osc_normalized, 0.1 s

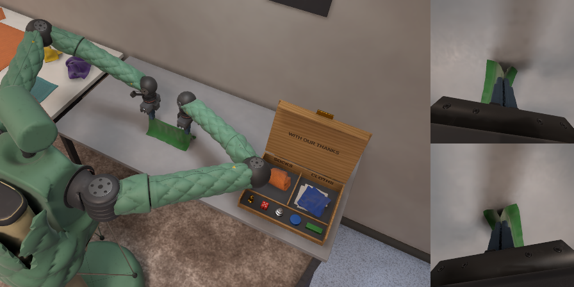R 682 -246 896, 0 1 -100, -100 5 0, 2. L 690 -42 897, 0 0 -100, 100 -5 0, 2. Base. Camera -353 -814 2258, 58 23 -78, 42 -91 4

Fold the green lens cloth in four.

[-0.045, 0.002, 0.044, 0.000, 0.000, 0.000, 1.00, -0.046, 0.003, 0.042, 0.000, 0.000, 0.000, 1.00, 0.000, 0.000, 0.000]
